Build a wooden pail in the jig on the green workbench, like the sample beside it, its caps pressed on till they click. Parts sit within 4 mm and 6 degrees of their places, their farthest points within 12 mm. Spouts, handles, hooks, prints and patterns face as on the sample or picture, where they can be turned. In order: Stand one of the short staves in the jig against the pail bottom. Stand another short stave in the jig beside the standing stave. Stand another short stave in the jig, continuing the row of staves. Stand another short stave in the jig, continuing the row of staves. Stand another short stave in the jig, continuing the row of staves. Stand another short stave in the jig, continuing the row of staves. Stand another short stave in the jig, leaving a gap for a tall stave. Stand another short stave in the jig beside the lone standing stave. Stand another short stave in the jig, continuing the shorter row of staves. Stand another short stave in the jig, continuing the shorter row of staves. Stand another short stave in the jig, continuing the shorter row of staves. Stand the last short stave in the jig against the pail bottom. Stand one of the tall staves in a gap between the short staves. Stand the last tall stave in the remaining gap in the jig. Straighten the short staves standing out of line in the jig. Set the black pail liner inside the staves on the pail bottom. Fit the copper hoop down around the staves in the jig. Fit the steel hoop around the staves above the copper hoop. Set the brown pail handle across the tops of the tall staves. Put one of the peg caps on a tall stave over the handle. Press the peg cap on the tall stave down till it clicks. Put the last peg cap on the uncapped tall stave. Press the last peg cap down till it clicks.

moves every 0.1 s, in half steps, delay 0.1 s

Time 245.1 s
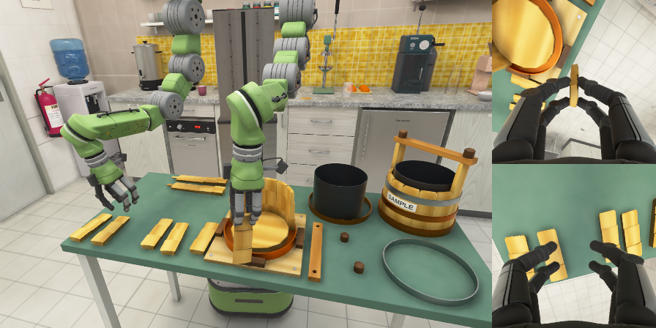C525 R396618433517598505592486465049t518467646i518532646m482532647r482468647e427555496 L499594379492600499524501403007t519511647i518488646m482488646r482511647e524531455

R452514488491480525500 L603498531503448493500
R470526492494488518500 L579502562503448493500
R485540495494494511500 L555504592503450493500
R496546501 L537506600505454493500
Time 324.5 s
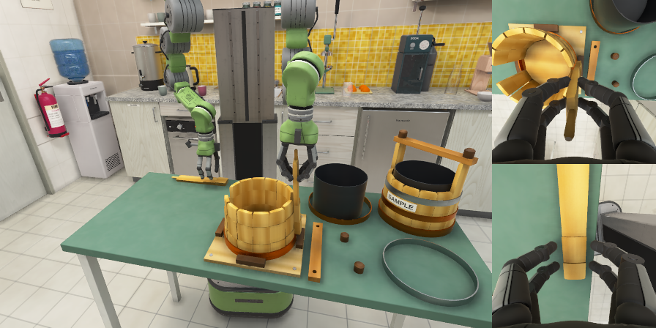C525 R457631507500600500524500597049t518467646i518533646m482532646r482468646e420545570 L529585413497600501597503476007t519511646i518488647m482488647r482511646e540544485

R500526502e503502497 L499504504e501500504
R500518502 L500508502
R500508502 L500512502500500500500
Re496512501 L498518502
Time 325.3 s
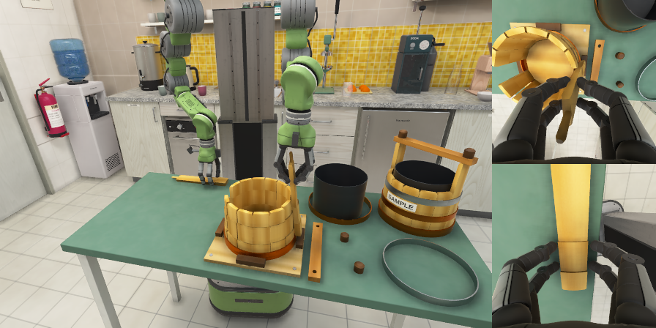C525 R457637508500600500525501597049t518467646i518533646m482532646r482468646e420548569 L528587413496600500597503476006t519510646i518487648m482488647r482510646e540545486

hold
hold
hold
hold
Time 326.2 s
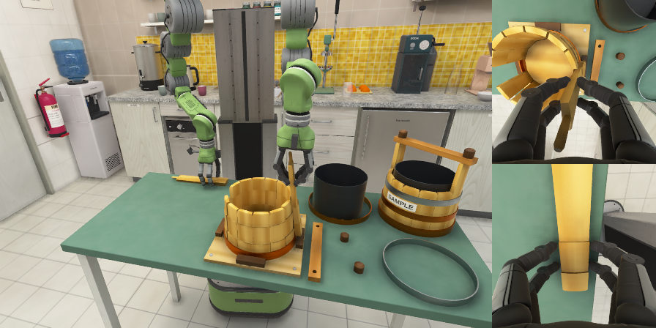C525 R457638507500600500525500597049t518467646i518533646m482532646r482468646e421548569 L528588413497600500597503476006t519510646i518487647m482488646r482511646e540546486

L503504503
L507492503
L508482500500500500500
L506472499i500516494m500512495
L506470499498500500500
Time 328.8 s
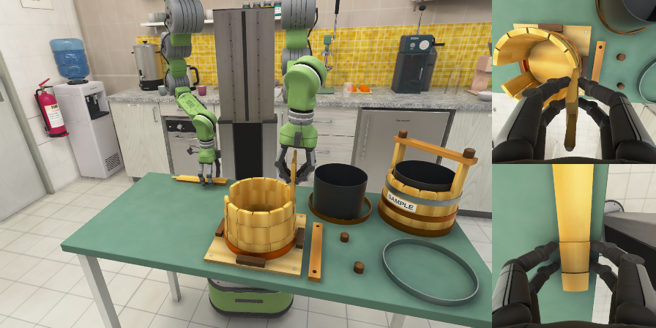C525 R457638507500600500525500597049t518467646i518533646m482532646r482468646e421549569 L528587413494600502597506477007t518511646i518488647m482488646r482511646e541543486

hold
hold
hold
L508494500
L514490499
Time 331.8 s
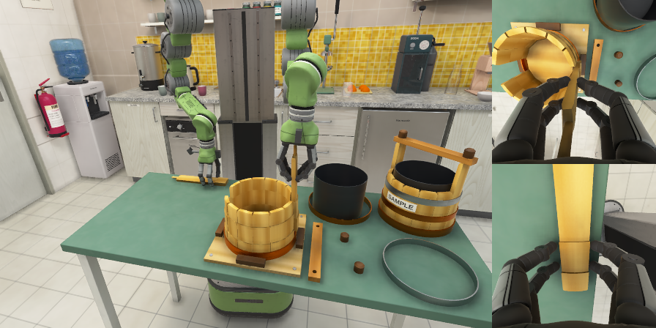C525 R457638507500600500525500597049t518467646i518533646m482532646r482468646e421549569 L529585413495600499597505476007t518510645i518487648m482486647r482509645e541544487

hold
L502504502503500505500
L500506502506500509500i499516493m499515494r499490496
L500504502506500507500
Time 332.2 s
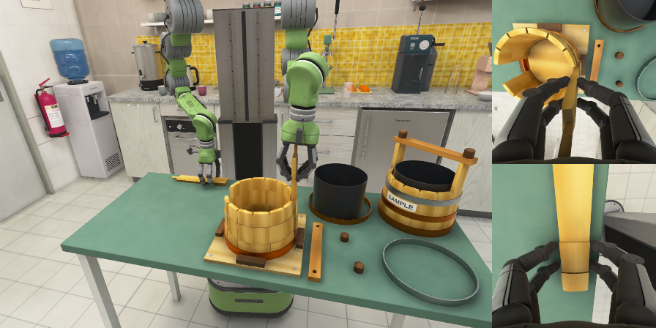C525 R457638507500600500525500597049t518467646i518533646m482532646r482468646e421549569 L530585413492600501597508476007t518510645i518487648m482486647r482509645e541543486

L500502502
L500506502
L500512502
L498516502
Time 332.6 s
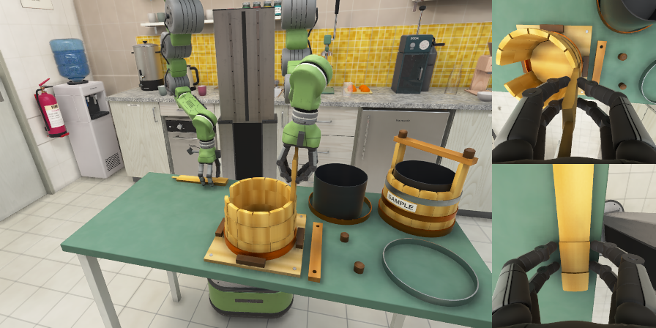C525 R457638507500600500525500597049t518467646i518533646m482532646r482468646e421549569 L529586413490600503597510476007t518510645i518487648m482487647r482509645e542543485

L497516503
L497516503498500498500
L497514503i499516493m499515494r499490496
L497510505500500498500
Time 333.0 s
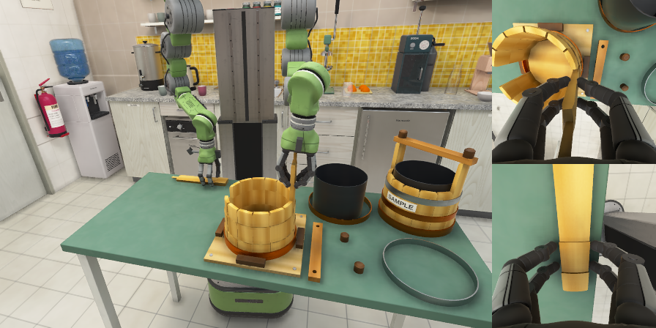C525 R457638507500600500525500597049t518467646i518533646m482532646r482468646e421549569 L529590413491600502597509476007t518510645i518487648m482487647r482509645e541545486

L498502502i499516493m499515493r499490496
hold
hold
L502500502500498500500t501487495i499523489m499521490r499483493
L502504502500496500500t501484493i499527486m499525487r499479490
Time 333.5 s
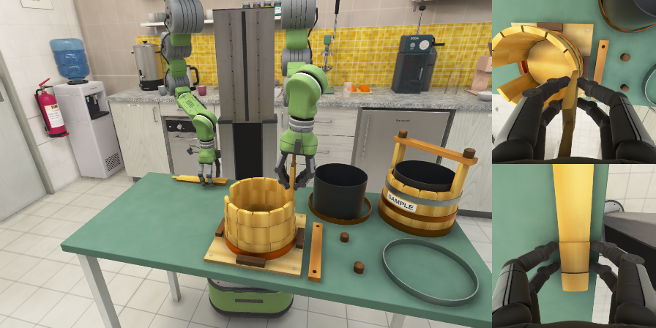C525 R457638507500600500525500597049t518467646i518533646m482532646r482468646e421549569 L528591413492600502597508476007t519510645i518487648m482487647r482510645e541546486

L500506502500496500500i499527486m499525487r499479490
L500508502i499527486m499525487r499479490
Li499528486m499525487r499479490
Li499528486m499525487r499479490
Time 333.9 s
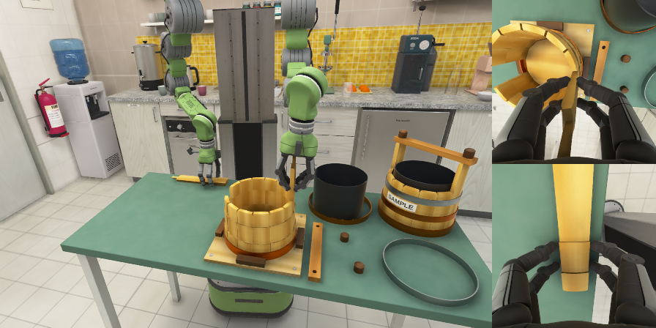C525 R457638507500600500525500597049t518467646i518533646m482532646r482468646e421549569 L529593413492600502597508478006t519509645i518487648m482487647r482509645e541547486

Li499528485m499525487r499479490
hold
L500500502t499482490i499532482m499529483r499475487
L500506502t499476486i499539474m499537476r499468480
L500510502t500475485i499540473m499538475r499466479
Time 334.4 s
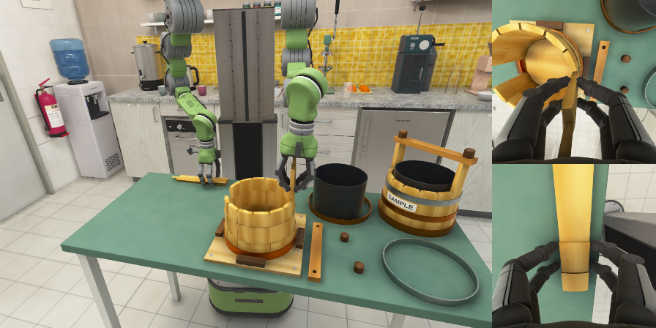C525 R457638507500600500525500597049t518467646i518533646m482532646r482468646e421549569 L529593413492600502597508478005t519509645i518488648m482488647r482509645e541547487

L500508500498502500500i499541473m499538475r499466479
L500502498498504500500i499540473m499538475r499467479
L500500498500504500500i499541473m499538475r499467479
L499500496500504500500i499541473m499538475r499467479
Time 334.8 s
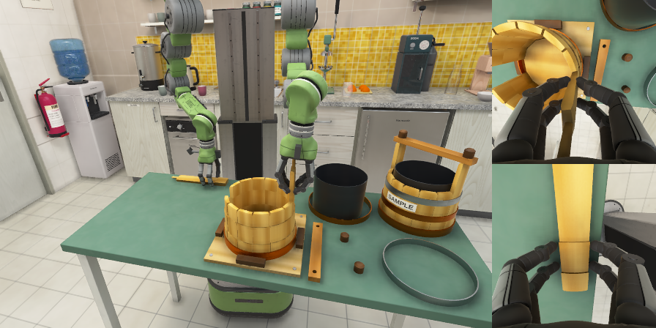C525 R457638507500600500525500597049t518467646i518533646m482532646r482468646e421549569 L528594412492600501597508476005t519509645i518488648m482488646r482509645e541548487

hold
hold
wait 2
L500500500498500500500
L500500500496500499500
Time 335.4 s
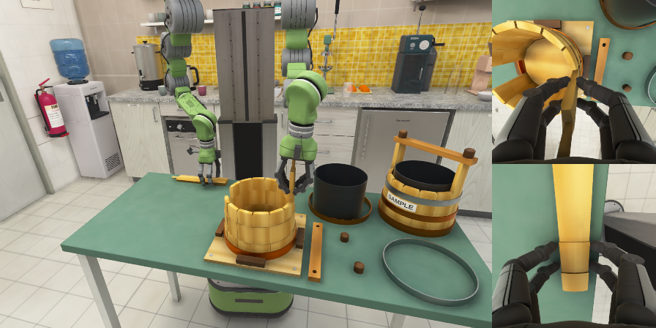C525 R457638507500600500525500597049t518467646i518533646m482532646r482468646e421549569 L528594412492600502596508475005t519509645i518488648m482488646r482509645e541547486

L500502500496502499500
hold
hold
hold
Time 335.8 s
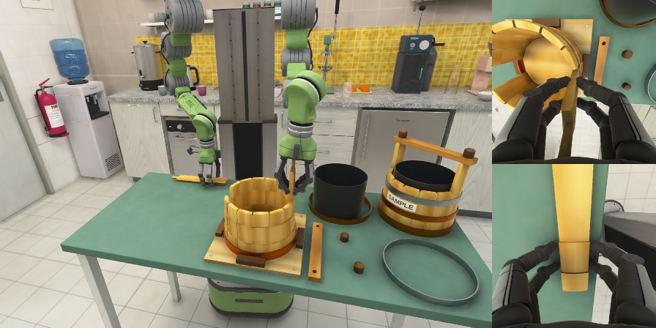C525 R457638507500600500525500597049t518467646i518533646m482532646r482468646e421549569 L528594412492600500596507474005t519509645i518488648m482488646r482509645e541548486

L500502502500498500500
hold
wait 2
Rt500504500i500496500m500496500r500505500 Lt499487494i500523489m500521490r500482492
Lt500500499i500501500m500501500r500499500
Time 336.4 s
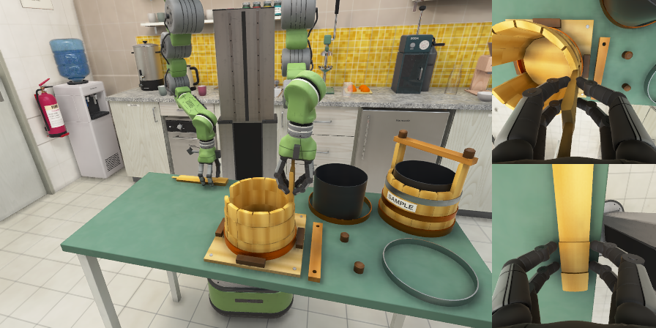C525 R457638507500600500525500597049t518467646i518533646m482532646r482468646e421549569 L528594412492600500597507475005t519509645i518488648m482488646r482509645e541548486

Rt500504500i500496500m500496500 Lt500501500i500499500m500499500r500501500
Rt500504500i500496500m500496500r500505500 Lt500501500i500499500m500499500r500501500
Rt500504500i500500501m500501500r500499500 Lt500502500i500499499m500499499r500502499
Rt500501500i500497500m500497500r500503500 Lt500503500i500498500m500498500r500502500
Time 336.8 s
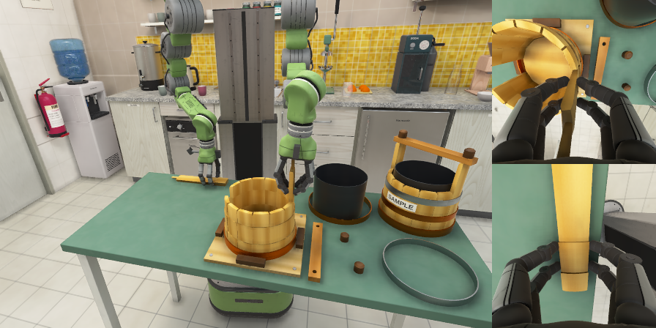C525 R457638507500600500525500597042t518471646i518529646m482529646r482471647e421549569 L528594412492600500597507475009t519511645i518485648m482485647r482511645e541548486

Rt500504499i500491498m500491498r500508498 Lt500510500i500490498m500492499r500510500
Rt500507498i500485496m500485496r500514496 Lt499514501i500488499m500489500r500514501
Rt500508497r500514496 Lt499510501i500491499m500491500r500511501
Rt500508498 Lt499505501i500496500m500495500
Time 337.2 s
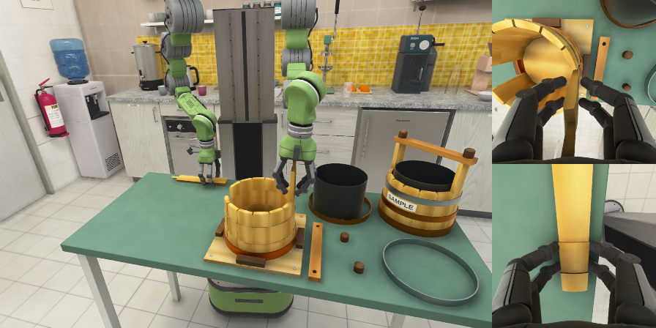C525 R457638507500600500525500597039t518472646i518528646m482528646r482472646e421549569 L528595412492600500597507475025t519519645i518479647m482480646r482518645e541548487

Rm500488497
hold
R500488502
R500470502
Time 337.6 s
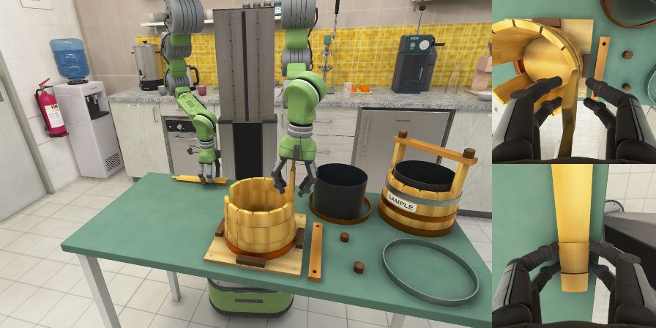C525 R457638507500600500525500597039t518473646i518528646m482527646r482473646e421549569 L528595412492600500597507475034t518524646i518474647m482475647r482524646e541548487

R502452498500502500500 Lt500501500
R501436494502504500500
R500436482503510497500 L505498515
R498454464505518497500 L511494539
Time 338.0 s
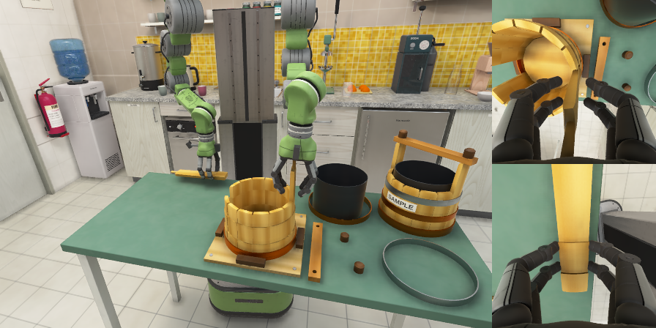C525 R457629506500600500526500597039t518473646i518528646m482527646r482473646e421546571 L528595412492600500597507475035t518525646i518474647m482475647r482524646e541548487

R495472442507528494500 L518492564
R494484419510538492500 L523490585r500501500
R493490401514546491500 L514490581498508500500
R490490390516550490500 L493492559495520503500
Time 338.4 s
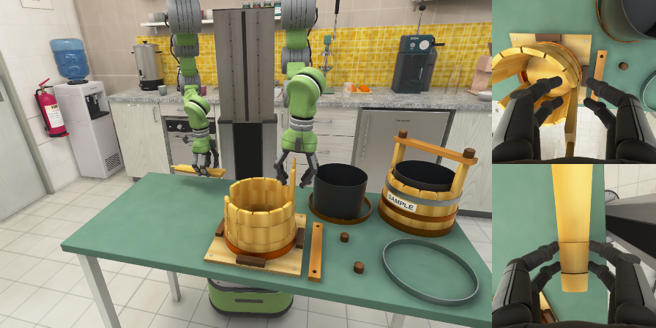C525 R457622495506600505544493590039t518473646i518528646m482527646r482473646e438551566 L531593424492600499597507475035t518525646i518474647m482475647r482524646e543550498

R487490384519552492500 L466492540489536506500
R486490382519554494500 L442492535482554510500
R487488384521554495500 L427490539476566511500
R488486390523556495500 L422488544470574511500
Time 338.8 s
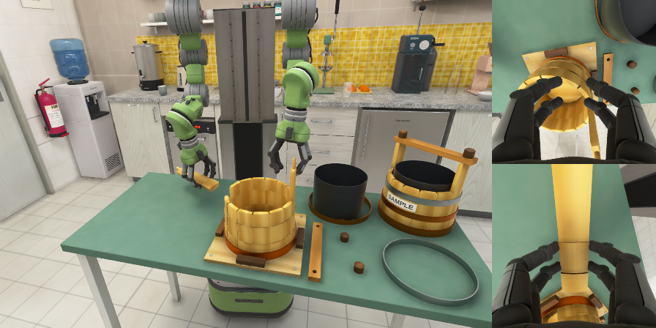C525 R455620471516598514573479565039t518473646i518528646m482527646r482473646e446558539 L525591434487599493587508451035t518525646i518474647m482475647r482525646e543552511

R486486401526558496500 L420486546465576508500
R485488415530560497500 L420486546462576506500e518504564
R483488434533560499500 L418486547462574504500
R481488451535560500500 L418488545460572503500
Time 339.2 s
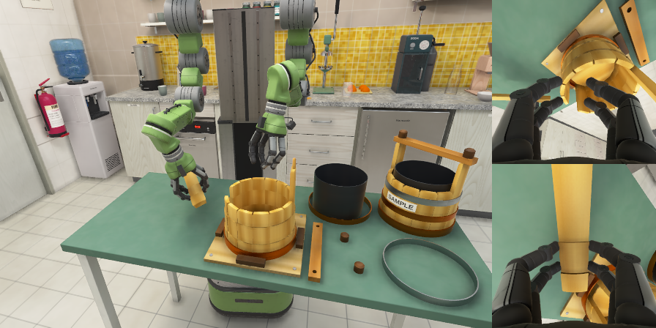C525 R452617449527593525591467524039t518473646i518528646m482527646r482473646e444554510 L508589442475595480549494413035t518525646i518474647m482475647r482525646e546554524

R478490466537560502500 L418490545455572500500
R477488478538558504500 L418488545452570496500
R477488489541556507500 L418488545450568495500
R477488497543556509500e473482453 L418488545449566493500e525500513
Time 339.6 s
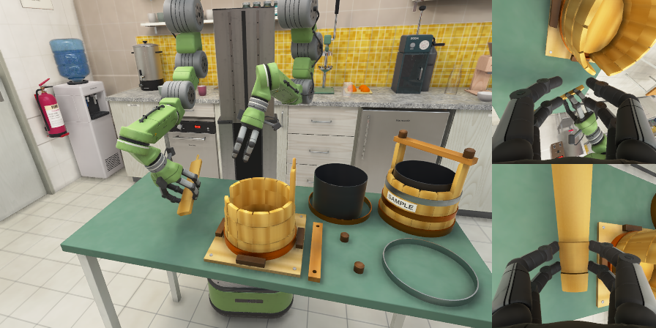C525 R448615441539585535591468475039t518473646i518528646m482527646r482473646e439546493 L490586451462587468499465406035t518525646i518474647m482475647r482525646e553555533

R477488499543552509500e472482455 L424488543449562491500
R480488500543548509500e471472453 L427490541448556489500
R484488500537538508500e474466457 L437492532455546491500
R486494501528528506500e481478467 L454494524468532493500
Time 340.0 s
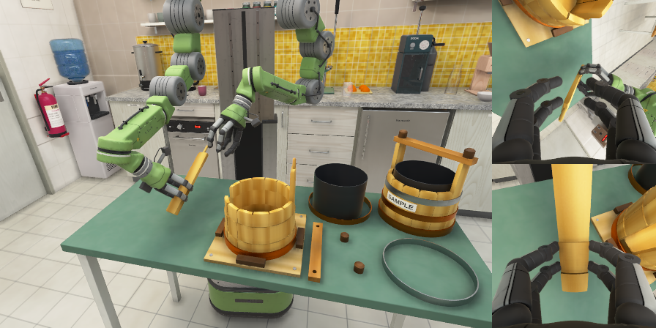C525 R443612440549575543575488435039t518473646i518528646m482527646r482473646e433540483 L473583459451576457458436435035t518525646i518474647m482475647r482525646e561555533

R492496500517516504500e488494482 L475496516481518496500e505502493
Re496498493
L501500504498502500500
L502500502
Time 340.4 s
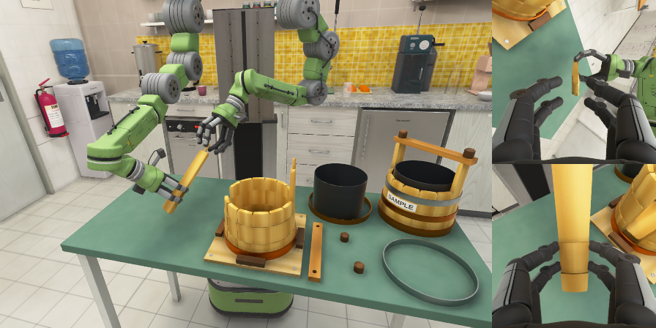C525 R441611440553571547566500425039t518473646i518528646m482527646r482473646e430538479 L466582462447571453447429454035t518525646i518474647m482475647r482525646e564555531

hold
R500498502
L498502500t500498500i500503500m500503500r500498500
L487514488t500495500i500505500m500505500r500496500
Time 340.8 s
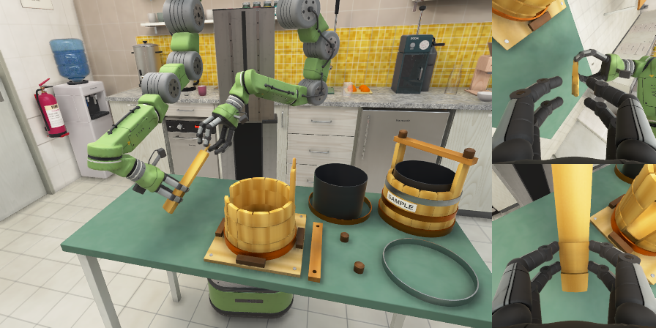C525 R441611440553571547566500425039t518473646i518528646m482527646r482473646e430537479 L467582462447571453447429454035t518525646i518474647m482475647r482525646e564555532

L476526477498502500500i500505500
L471534472t500495500i500505500m500505500r500496500
L472536475t500496500i500505500m500505500r500496500
L475532481t500496500i500505500m500505500r500496500
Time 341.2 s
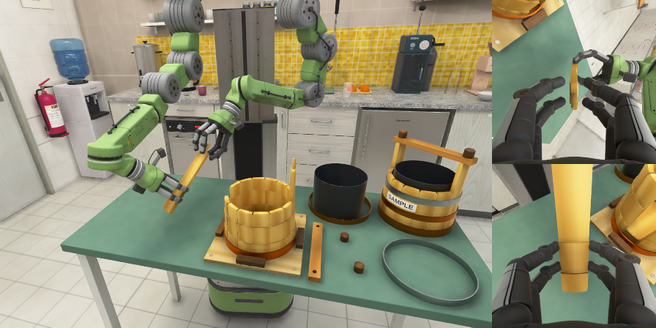C525 R441611440553571547566500425039t518473646i518528646m482527646r482473646e430537479 L462587458446570453446429455025t518520646i518479647m482479647r482521646e559557529

L482524485t500496500i500505500m500505500r500496500
L492510493t500496500i500505500m500505500r500496500
Lt500496500i500505500m500505500r500496500
L501500504t500496500i500505500m500505500r500496500
